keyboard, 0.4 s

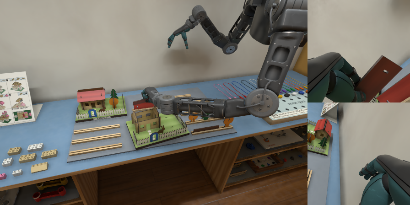R 160 349 1154, 0 100 0, -96 0 26, 96, tips 15 -12 123, 21 106 124, 4 106 125, -13 107 122. L -38 539 814, -44 77 46, 26 61 -75, 0, tips 16 -40 124, 21 -55 125, 3 -54 123, -10 -40 67. Base. Camera 705, 0 57 82, 100 0 0

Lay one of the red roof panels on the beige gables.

L> a17 f16 s26 i9 q1 j8
